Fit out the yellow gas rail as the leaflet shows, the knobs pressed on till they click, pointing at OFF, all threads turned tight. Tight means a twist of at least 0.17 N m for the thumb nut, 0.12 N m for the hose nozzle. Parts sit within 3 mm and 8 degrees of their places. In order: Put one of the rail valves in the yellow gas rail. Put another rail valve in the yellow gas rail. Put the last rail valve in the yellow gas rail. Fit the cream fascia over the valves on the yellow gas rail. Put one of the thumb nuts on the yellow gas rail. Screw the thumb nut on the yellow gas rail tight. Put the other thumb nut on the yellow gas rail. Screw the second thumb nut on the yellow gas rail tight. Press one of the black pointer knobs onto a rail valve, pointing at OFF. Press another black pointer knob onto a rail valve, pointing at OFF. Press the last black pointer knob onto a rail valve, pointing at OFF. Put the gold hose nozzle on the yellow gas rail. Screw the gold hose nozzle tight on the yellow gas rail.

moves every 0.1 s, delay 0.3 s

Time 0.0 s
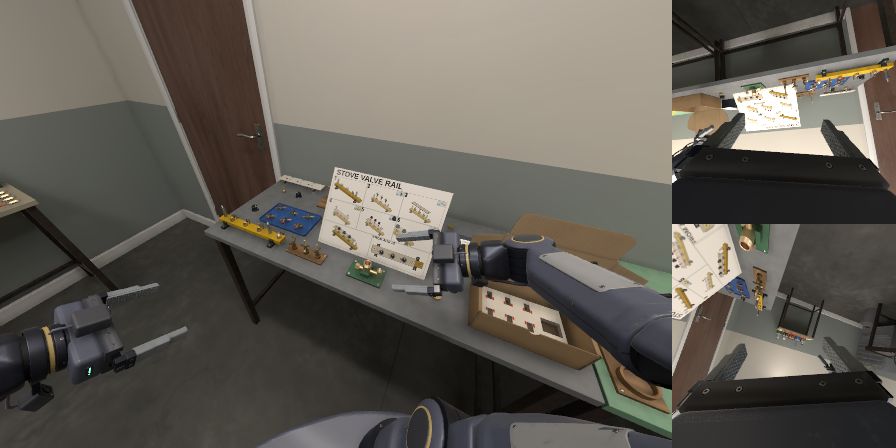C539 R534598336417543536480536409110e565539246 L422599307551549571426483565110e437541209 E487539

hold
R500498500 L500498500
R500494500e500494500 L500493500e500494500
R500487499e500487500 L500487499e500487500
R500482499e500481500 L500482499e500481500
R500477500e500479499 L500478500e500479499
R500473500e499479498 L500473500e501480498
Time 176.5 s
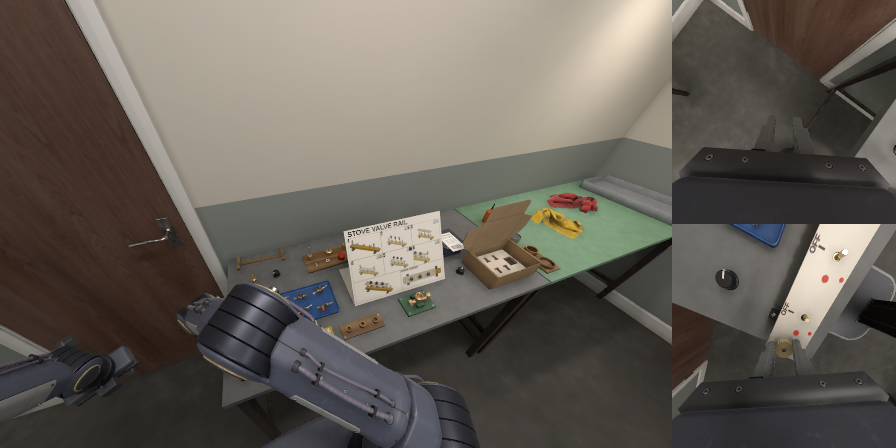C539 R424680317500600501575500434023e474571283 L362671301470592524564500577024e394554241 E480539

hold
hold
hold
R501496500
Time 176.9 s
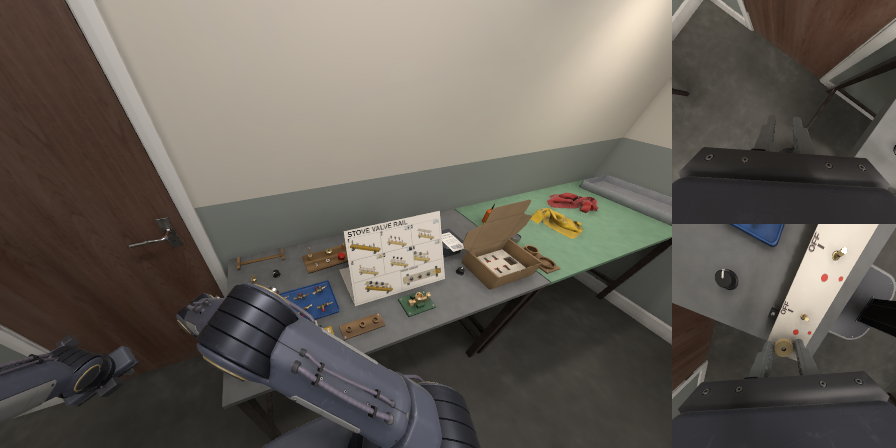C539 R424680317500600501575500434031e474571283 L362671301470592524564500577024e394554241 E480539

R502492501 L502499500501500500503
R503488504501498501500 L506499504500502500500
R506486509502495502500 L511499509499506500510
R510486519504491505500 L519499517498511500500
R514488530506486506500 L528500525498515500509
R519493543509479507500 L536500533497520500500e493509513
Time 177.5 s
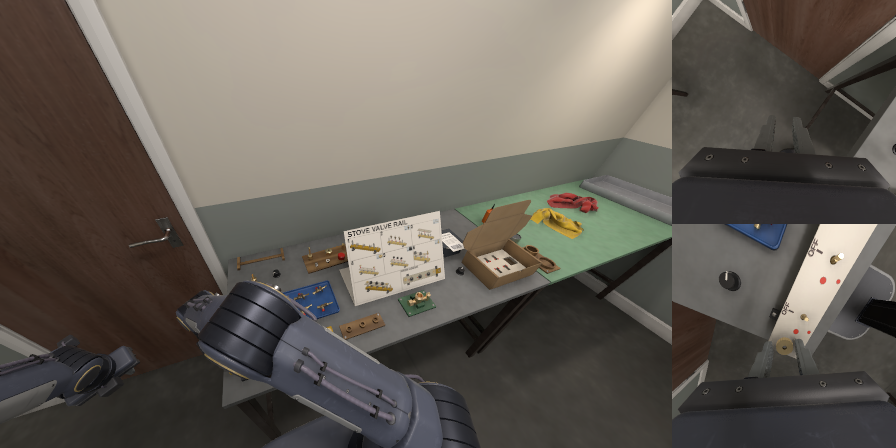C539 R425675319499600502577502436031e477568284 L364671303471592525567501574034e394554242 E480539

R523498552512475507500 L541500537497525500505e492511516
R524500557514472506500 L545501538498527501500e493512520
R524499559515470504500 L548503537498529501500
R525501558515470500500 L548506535498530501500
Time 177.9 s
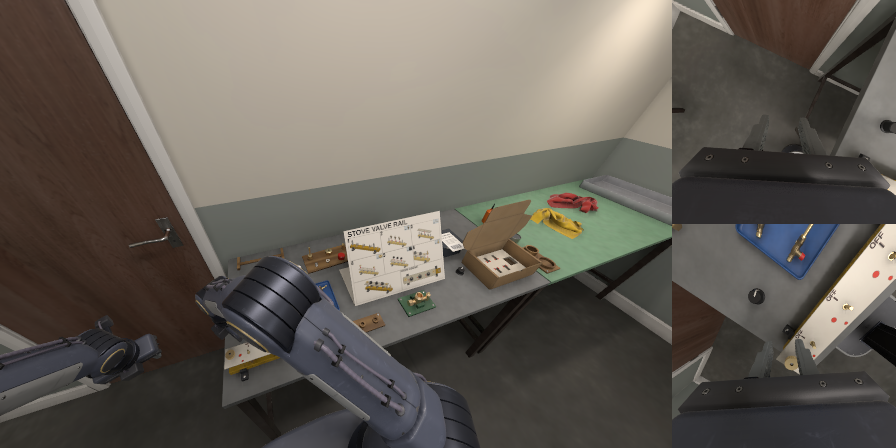C539 R431672334489599511589515457031e486562294 L375671314478593528583503556048e392557247 E480539

R525503557515470497500 L547510534499530500500
R527507554515470494500 L546515534500529499500
R529510553515470492500 L546519534501529498500
R527512543513474493500 L541523531501527497500e486539529
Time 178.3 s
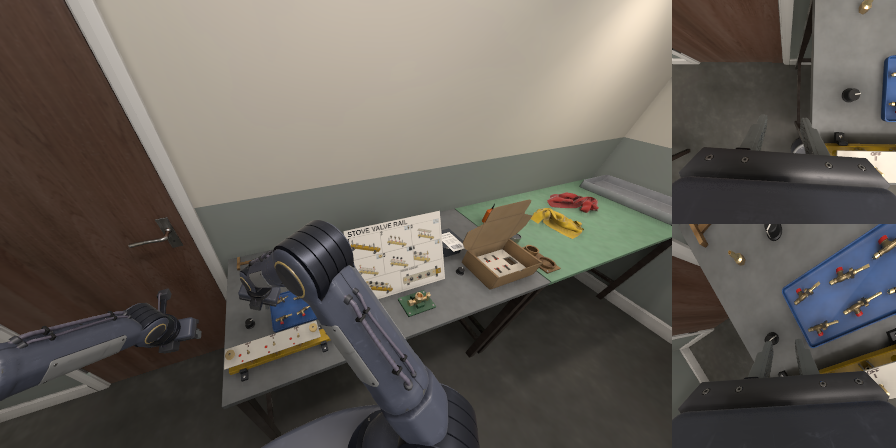C539 R442673363477594525597521510031e497563310 L398674332492594532599505509048e389564258 E480539

R524512535511479494500 L536525527501524496500
R517509524508485495500 L528523521502518496500
R511505515505490496500 L522519516502514497500
R506501506 L513513509502508499500
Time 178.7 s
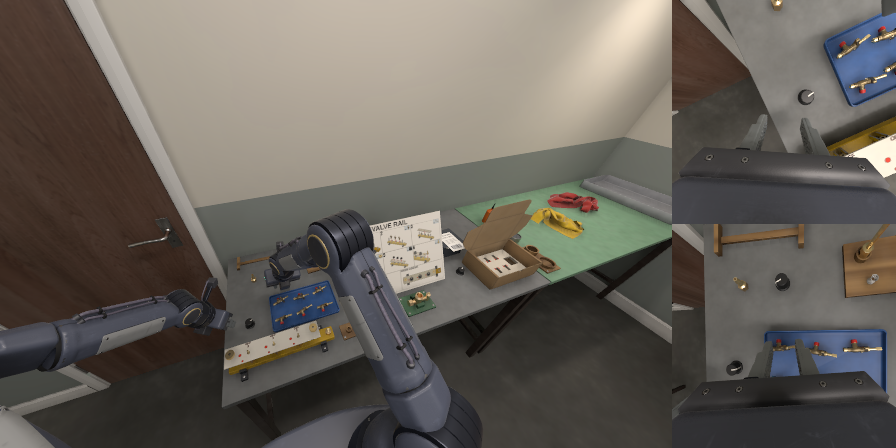C539 R453678382475591533587506550031e505568322 L415684346509594533595501469048e384580271 E480539

R502500501501499500500 L507509504
L502504501501501500500
R501499499
hold
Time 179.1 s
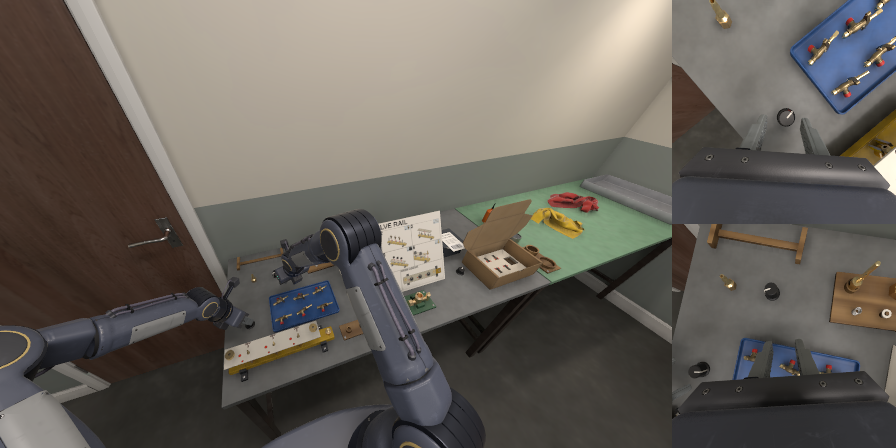C539 R456680386474590535582500558031e508570325 L422691351516593533590500456048e383588277 E480539

L501499499
hold
hold
L501499499
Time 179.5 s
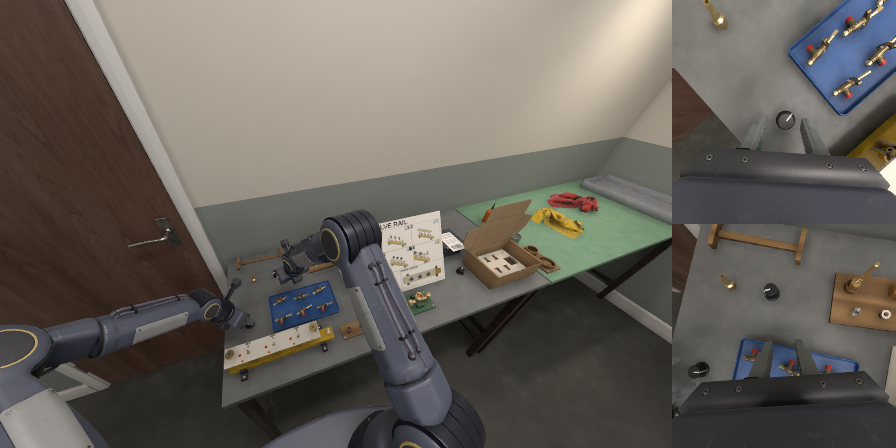C539 R456680387474590536582500558031e508570325 L422691351517593533590500456048e383589277 E480539

L502498499
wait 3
L501502499
L501504499
L501507499
L502510499
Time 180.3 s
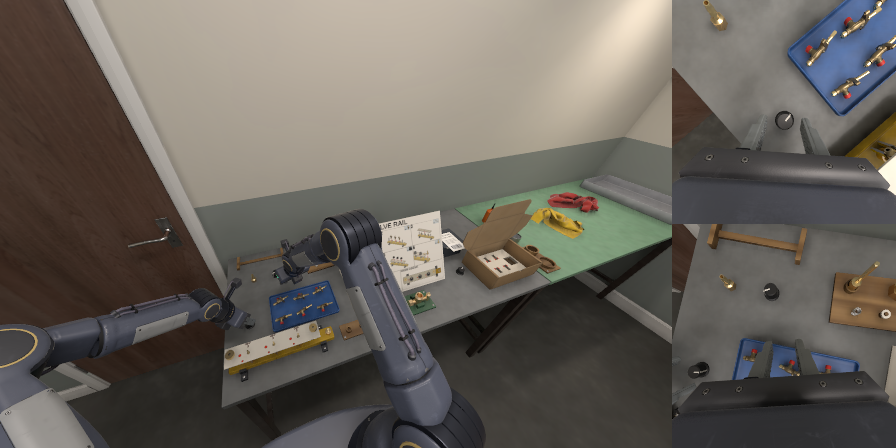C539 R456680387474590536582501558031e508570325 L422691351517593533590500456048e383588277 E480539

L502512500
L502511500500500501500
L501509499
L501505499
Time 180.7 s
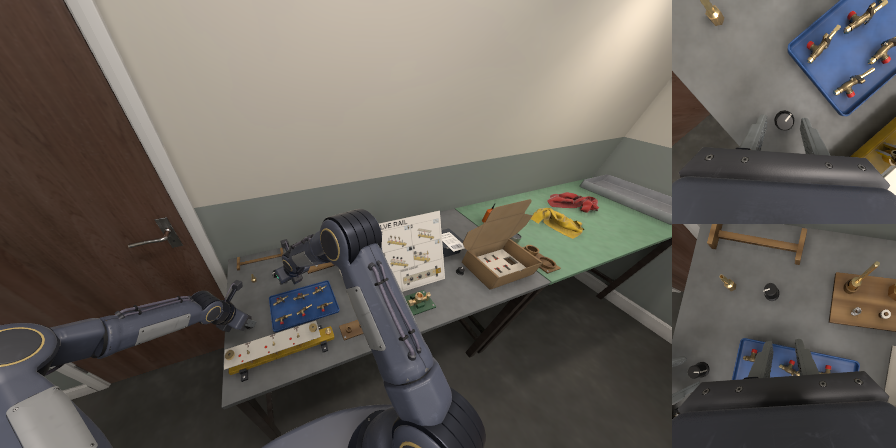C539 R456680387474590536582501558031e508570325 L422695351517593533590500456048e383591279 E480539

hold
hold
L501499499500500500460
L501499499500500500460
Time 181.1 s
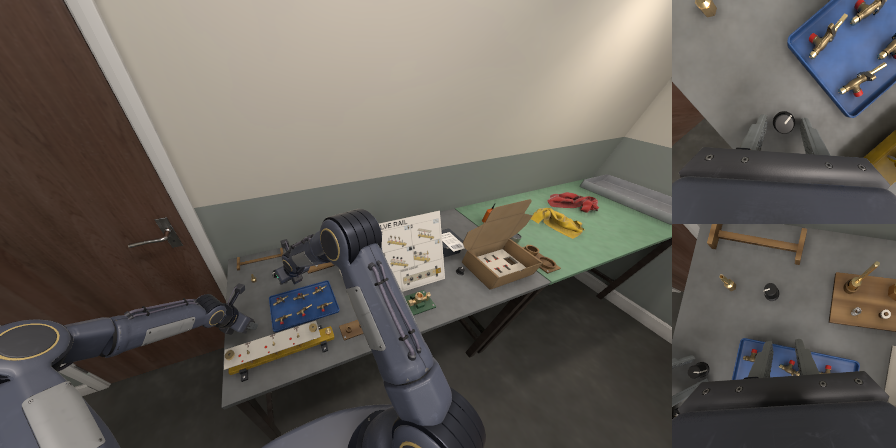C539 R456680386474590536582501558031e508570325 L423698351516593533590500456048e384592281 E480539

L501499499500500500460
hold
L501499500500500500464
hold
hold
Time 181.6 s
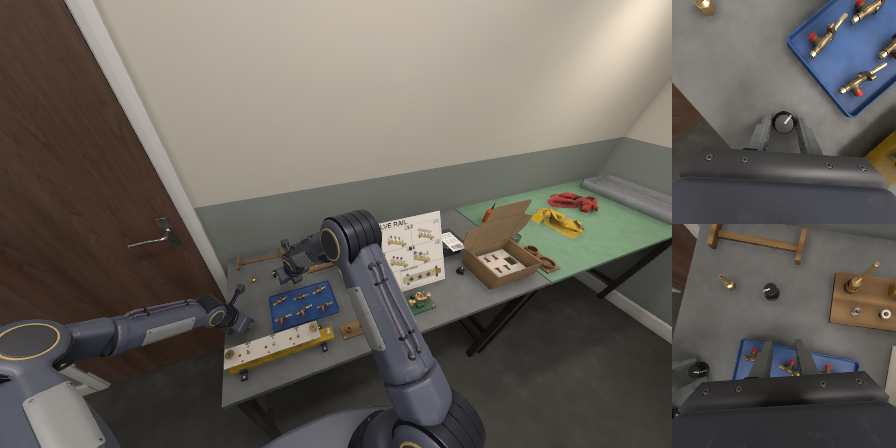C539 R456680386474590536582501558031e508570325 L423698351516593533590500456028e384592280 E480539

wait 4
L500496499
L500492499
L501487498500499500500e498496495
L502482497500497500500
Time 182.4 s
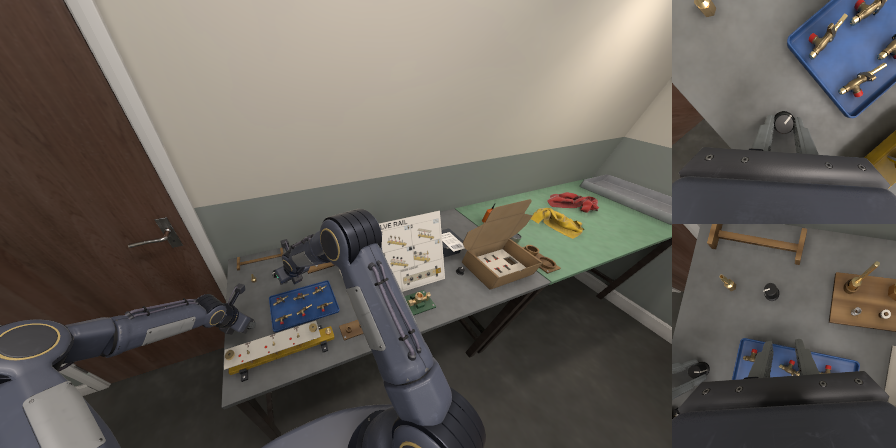C539 R456680386474590535582501558031e508570325 L423697351516593533590500456027e384592280 E480539

L503478494500493500500
L506474491500488500500
L507473485500481500500
L509474480500476500500e526460495
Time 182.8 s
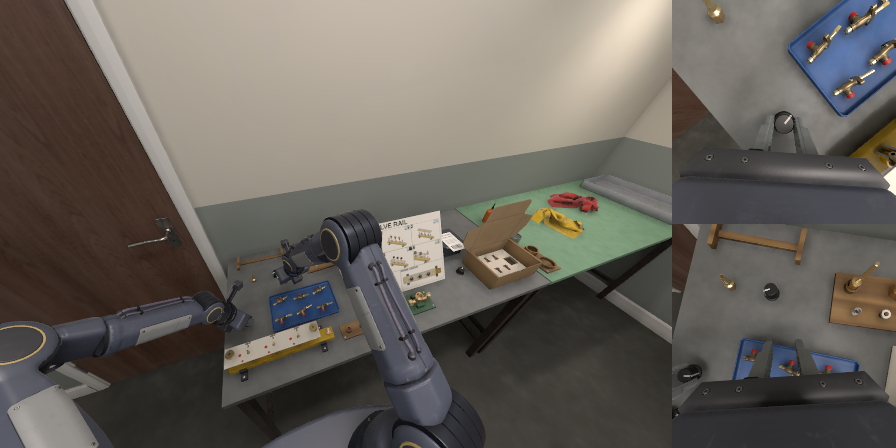C539 R456680386474590535582500558031e508570325 L423689349514593534593500463027e385586278 E480539

L510476477499472500500e529463495
L511477475499468500500e530466495
L511479474499467500500e527472495
L511480473500467500500e523477494
